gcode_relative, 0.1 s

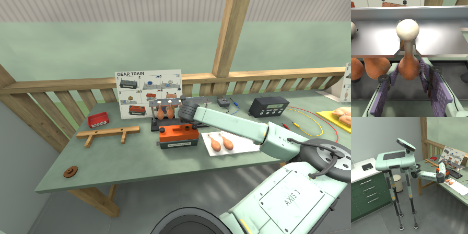R 765 164 887, 69 32 -64, 41 -91 -2, 43. Base. Head 18 40. Camera 237 26 1319, 73 23 -64, 30 -95 0

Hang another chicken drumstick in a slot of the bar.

G91 G1 X0.0 Y0.1 Z0.4 A0.0 B0.0 C0.0 S54.6
